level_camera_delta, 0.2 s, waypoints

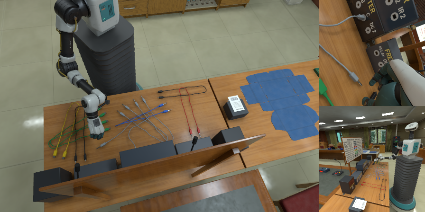R -270 1143 370, -30 93 -23, 60 -1 -80, 15, tips 15 26 124, 15 68 125, 6 43 74, -10 40 66, -22 39 60. Base. Camera 1231, 7 89 45, 100 -8 0

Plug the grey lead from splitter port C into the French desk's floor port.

R497502498500500500499t500500500i500500500m500500500r500500499l500500500 B500500500
